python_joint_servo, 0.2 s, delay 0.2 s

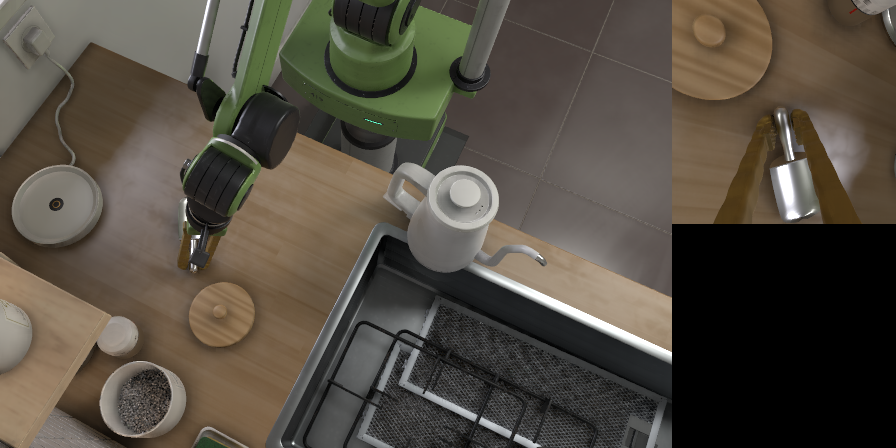R joints 1 9 135 -14 72 148, 631 -68 24, 29 -23 -93, 49 -80 35, 16. Torso joints 172. Camera 791 294 1004, -31 -16 -94, -45 90 -1
arm.servo_j([0.017, 0.162, 2.349, -0.244, 1.258, 2.591])
arm.gripper.move(0.016)
torso.move(0.172)

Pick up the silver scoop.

arm.gripper.move(0.000)
